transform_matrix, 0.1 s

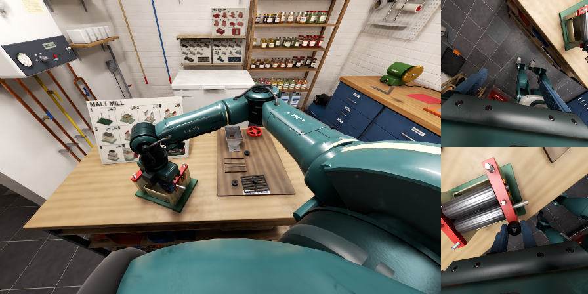R 421 -35 133, 0 0 -100, -85 -53 0, 26. L 298 271 368, 0 0 -100, 0 -100 0, 110. Base. Head -32 43. Camera 100 -44 563, 62 -39 -68, -53 -85 0
right matrix: 0.526 -0.851 0.003 0.421 -0.851 -0.526 -0.005 -0.035 0.005 0.000 -1.000 0.133; gripper: 0.026
left matrix: 1.000 0.002 -0.003 0.298 0.002 -1.000 0.001 0.271 -0.003 -0.001 -1.000 0.368; gripper: 0.110
base: 0.000 0.000 0.000
head: -0.556 0.749

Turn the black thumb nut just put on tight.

right matrix: 0.362 -0.932 0.002 0.421 -0.932 -0.362 -0.005 -0.035 0.006 0.000 -1.000 0.133; gripper: 0.000
left matrix: 1.000 0.001 -0.003 0.298 0.001 -1.000 0.001 0.271 -0.003 -0.001 -1.000 0.368
head: -0.553 0.748
